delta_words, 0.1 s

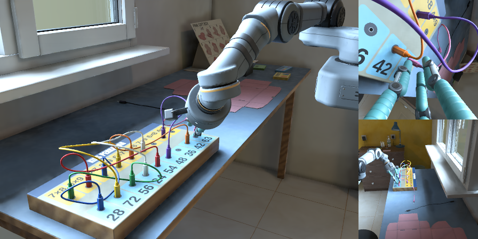R 50 353 892, -10 62 78, -84 -47 27, 24. Camera 430, 0 35 94, 100 0 0

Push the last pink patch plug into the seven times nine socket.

R right 2 up 14 near 15 ccw 1
